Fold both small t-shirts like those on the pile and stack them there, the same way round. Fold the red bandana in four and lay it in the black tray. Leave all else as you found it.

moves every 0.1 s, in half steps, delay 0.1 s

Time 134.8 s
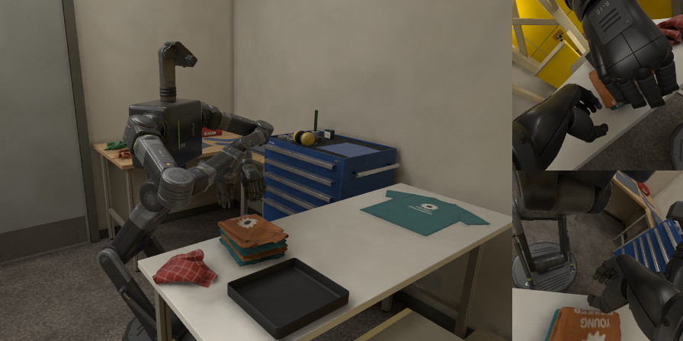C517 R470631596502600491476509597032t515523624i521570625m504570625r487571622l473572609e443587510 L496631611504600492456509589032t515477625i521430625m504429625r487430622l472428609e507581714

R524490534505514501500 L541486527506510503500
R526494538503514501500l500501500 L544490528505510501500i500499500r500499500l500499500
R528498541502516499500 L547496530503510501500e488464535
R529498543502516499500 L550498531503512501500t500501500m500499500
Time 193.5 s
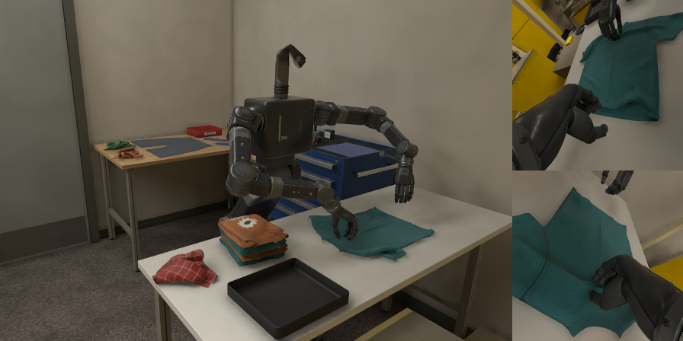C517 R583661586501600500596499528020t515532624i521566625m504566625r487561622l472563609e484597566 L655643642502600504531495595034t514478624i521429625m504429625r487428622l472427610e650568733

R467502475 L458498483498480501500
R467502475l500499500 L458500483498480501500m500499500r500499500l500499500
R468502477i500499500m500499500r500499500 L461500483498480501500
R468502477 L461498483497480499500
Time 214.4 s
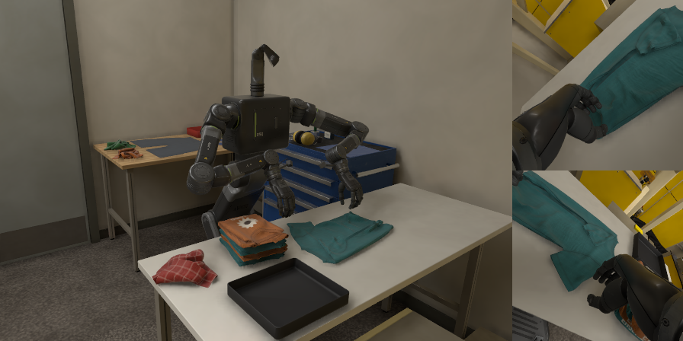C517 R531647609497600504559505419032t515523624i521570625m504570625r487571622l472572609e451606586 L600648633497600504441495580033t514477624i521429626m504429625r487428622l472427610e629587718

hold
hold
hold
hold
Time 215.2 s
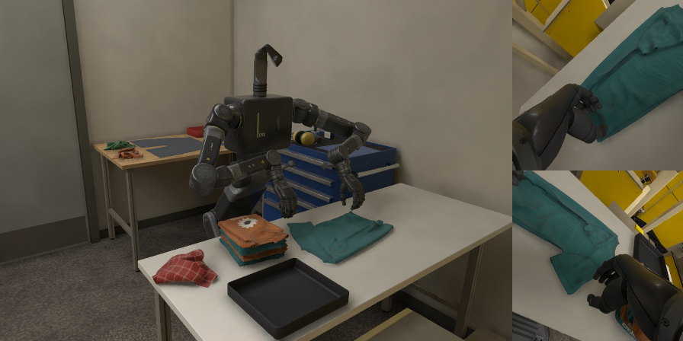C517 R532647609497600504559505419032t515523624i521570625m504570625r487571622l472572609e451606586 L601648633497600504441495580033t514477624i521429626m504429625r487428622l472427610e629587718

R507504512499500498500 L502504511499500498500
R513508518 L503510517
R513510518497500499500 L504510519496500498500
R514514520496500498500 L505514518
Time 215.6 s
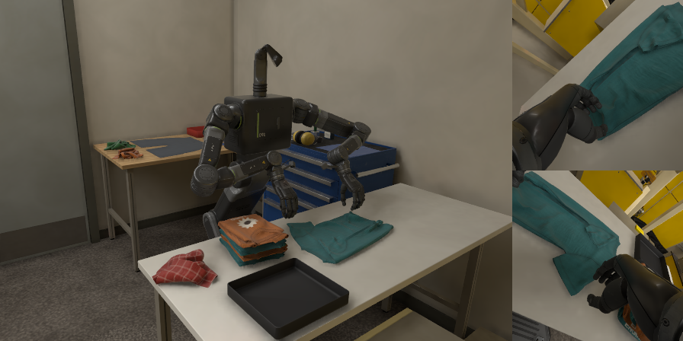C517 R534649611497600504559504419032t515523624i521570625m504570625r487571622l472572609e454608588 L601650635498600504441496581033t514477624i521429626m504429625r487428622l472427610e629587721

R513516518 L505516518496500498500t501500500i500501500m500501500
R512518516498500497500 L504516514
R510518513496500498500 L501518513496502498500
R506520510 L500518507
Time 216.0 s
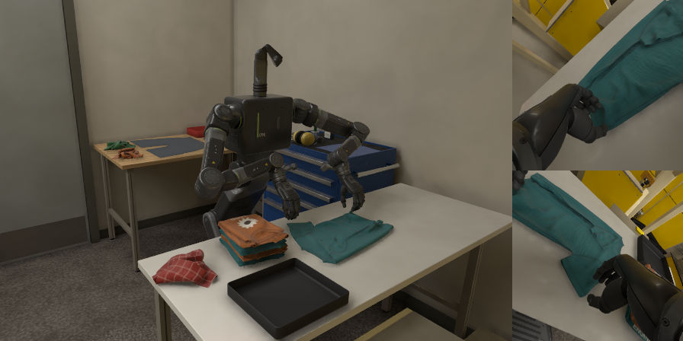C517 R536652614499600501559502419032t515523624i521570625m504570625r487571622l472572609e457612590 L603653638499600501441498581033t515477624i521430626m504430625r487428622l472427610e628588725

R504520507 L499520505
R502522503499500498500 L499520503
R501524502 L499522503
R498524501 L498520501
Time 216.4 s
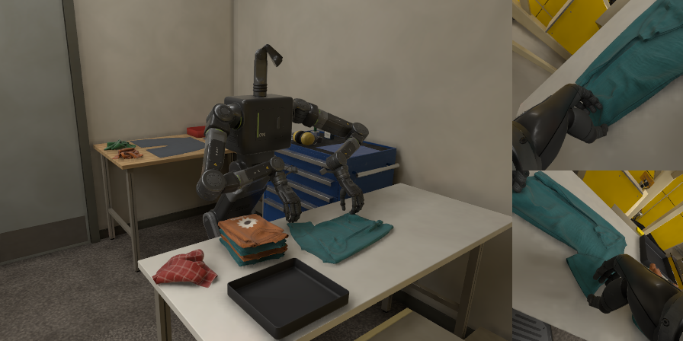C517 R538656616500600500559500419032t515523624i521570625m504570625r487571622l472572609e457614592 L603657640500600500441500581032t515477624i521430626m504430625r487428622l472427610e627590726

R498522501 L498518501
R499520503e500502500 L498516501
R500516500 L500514500
R500508500
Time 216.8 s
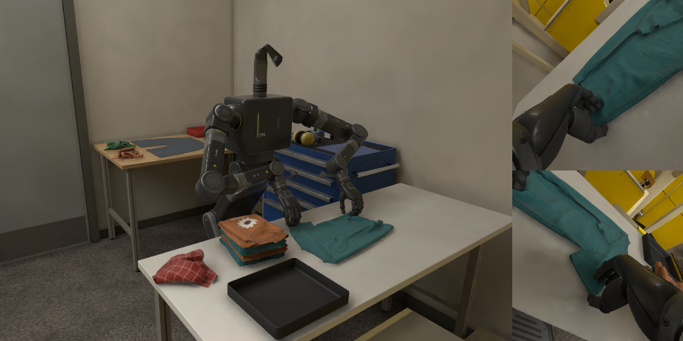C517 R538661616500600500559500419031t515523624i521570625m504570625r487571622l472572609e457614592 L603661640500600500441500581032t515477624i521430626m504430625r487429622l472427610e627591726

Ri500501500 L498506501500500500500
Ri500502500
Li501499500
Rm500501500 Li501498500m501499501
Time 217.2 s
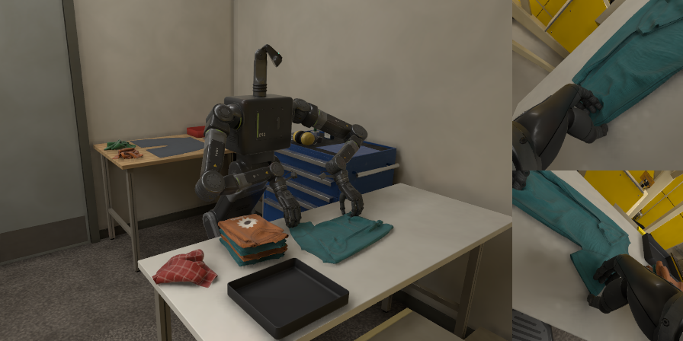C517 R538661616501600499559499419031t515523624i521570625m504570625r487571622l472572609e457614592 L603661640500600499441501581032t515477624i521430625m504430625r487428622l472427610e627591726

R499504498t500502499i500501500r500496500l500496500 Lt500499500i501500500r500505500l500505500
R501504497t500508499i500498500m500499500r500495500l500495500 L499504498t500493499i500503500m500501500r500507500l500507500
R502504496t500503501i500497501m500497501r500497500l501498500 L500504496t500496500m500503500r500503500l500503500
R501502495t500498501i500500501m500500501l501499500 L501504495t500496500i500501500m500501500r500503500l500503500
R501504495t500504499i500498500m500499500r500497500l500497500 Lt501491498i500504499m500503500r500503500
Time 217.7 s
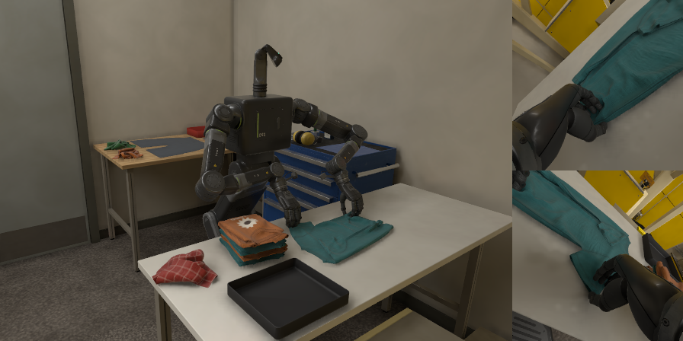C517 R538661616501600499559499419025t515527625i520566625m504567625r487566622l473569609e457614592 L603661639500600499441501581025t515473624i521433625m504433625r487434622l472432610e627591726

R501504495t501513496i500494498m500497499r500495500l500495500 L501504497t501485495i500507498m500504499l500503500
R501504495t501518495i500492498m500495499 L502502496t501486496i500507499m500504499r500503500l501503500
R502502496i500494499 L502502496m500503500
R502502496 L502502496i500503500m500502500r500502500l500502500
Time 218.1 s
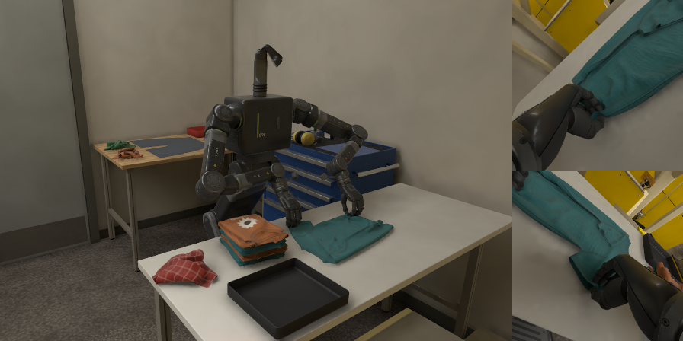C517 R539662615500600500559500419003t516542620i520559623m504562623r487562622l473564609e457614592 L604662638500600500442500581004t517458620i521440623m504438623r487438622l473436610e627592725

R502502496t500503499i500498499m500498500r500498500l500498500 L501502497t500497499i499503499m500502500r500503500l500503500
R501500495t500503499i500497499 L502500496i499503499m500502500
R501500495t500504499m500499500r500498500l500498500 L502500496r500502500
R501500495i500497500 L503500494t500497500i500503500l500501500
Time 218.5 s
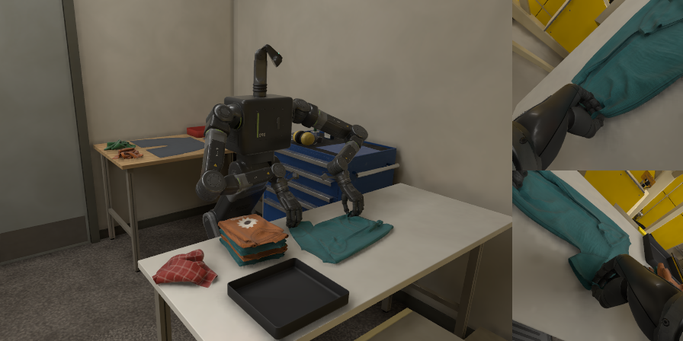C517 R539662614500600500559500419001t516543620i520558623m504560623r487560622l473562609e457614592 L604662638500600500442500581001t516457620i520442623m504441623r487441622l473439610e627592725

R502500496m500499501r500499500l500499500 Lm500501501r500501500l500501500
Rt500504499r500499500l500499500 L502500496t500495499i500504499m500501500r500502500l500502500
R501502497t500505498i500496499m500498500r500498500l500498500 Lt500494498i500504499m500502500r500502500l500502500
Rt500506498 Li500505499m500502500r500502500l500502500
Ri500495499r500498500l500498500 Lm500502500
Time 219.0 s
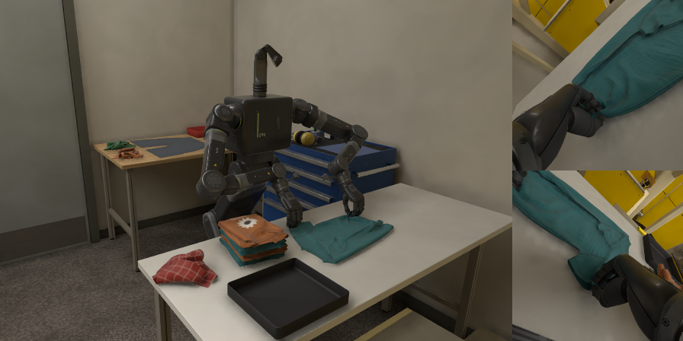C517 R540662613500600500559500419000t516543621i521558624m504558623r487557622l473559609e457614592 L605661637500600500442500581000t516458621i521443624m504442624r487444622l472442610e627592725

Rm500499500 Lt501493498m500502500r500501500l500501500
Li500505499m500503500r500501500l500501500
Rt500507498m500499500 Lr500501500
Rm500499500 Lt500492497i500506498m500503499r500502500l500502500
Ri500495499r500499500l500499500 Lt500491497i500507498m500503499
Rt500508497i500494498m500498500
Rr500499500l500499500
Rr500499500l500499500 Lt500490497m500503499r500501500l500501500
Lm500504499
hold
Lt501489496i499508498r500501500l500501500
hold
Lm501504498r500501500
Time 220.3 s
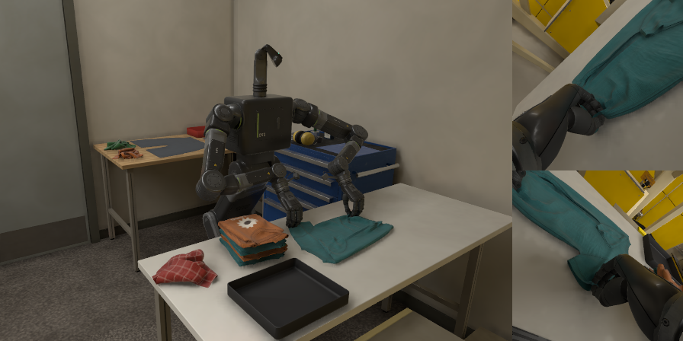C517 R540661613500600500559499419000t516543621i521557624m504556624r487555622l472557609e457614591 L605661637500600499442500581000t516458623i521443625m504444625r487448622l472446610e627591725

L500504500i500509497m501505499r500501500l500501500
hold
Lt501488495r500501500
Lm500504498l501501500
R499496498 L498502501t500487495
R501486497501500502500 L500498500503498501500
R504478495504498502500i500493498 L500494500504498502500
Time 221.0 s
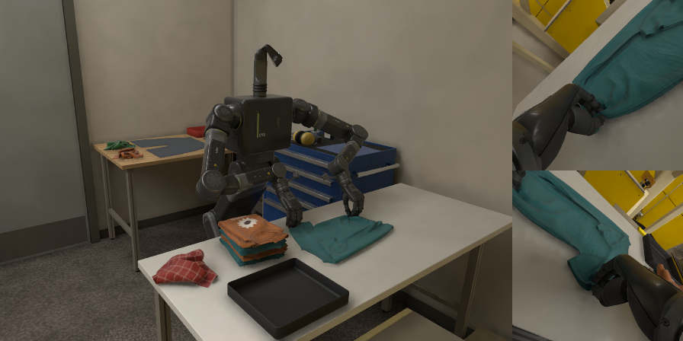C517 R540661613500600500559500419000t516544621i521558624m504556624r487555622l472557609e457613591 L605661637500600500441500581000t517458623i521444625m504445625r487449622l473447610e627591724

R508472493504498502500 L501492497
R507468489504498502500t501508497 L501490497504500502500e505488493
R509466488i499493498m500499500r500499500l500499500 L501488497504500502500
R511464487504498502500 L502486496504500502500
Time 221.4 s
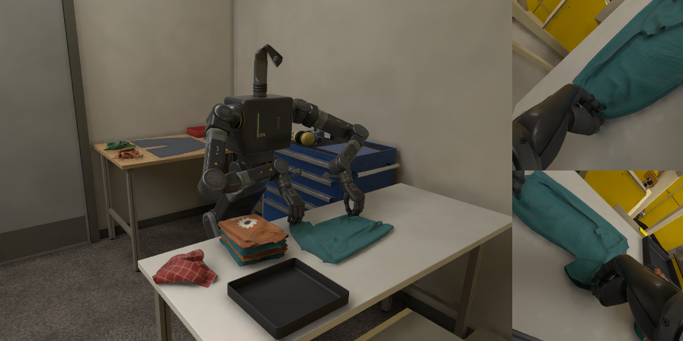C517 R541655611498600502560503420000t516543622i521558625m504556624r487555622l472556609e459611589 L605660637498600502441497581000t517458623i521443625m504445625r487449622l473447610e628590723

R513464486504498502500t501509497 L501486495504498502500
R516460479505498504500m500498500e520476482 L503486494504498502500
R518462478505498504500m500498499e520474482 L503486494505498504500
R520462475505498504500t501510496i500492497r500499500l500499500 L506486494
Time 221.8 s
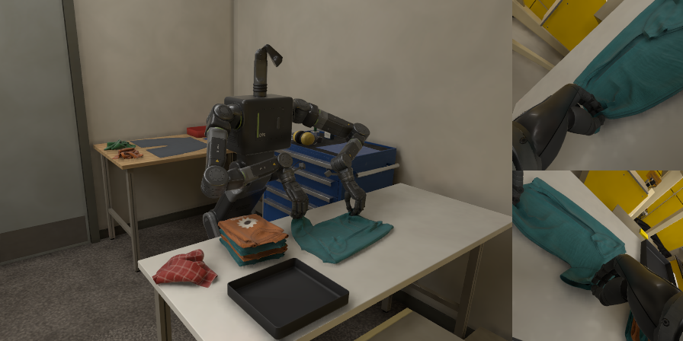C517 R545647608496600505561507421000t516544622i521558625m504555624r487554622l472556609e463607586 L606657636496600505440493580000t517458623i521443625m504445625r487449622l473447610e628588722

R524464473504498502500 L505486493505498504500
R526464469504498502500 L503488494
R528466468505498504500 L504488491505500504500
R530470464505498504500 L505488493505500504500
